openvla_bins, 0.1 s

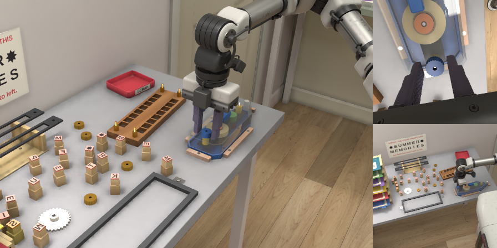R 44 14 1011, -6 85 53, 84 32 -43, 33. Camera 602, 5 -85 -53

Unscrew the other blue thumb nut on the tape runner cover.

128 128 128 128 128 128 40
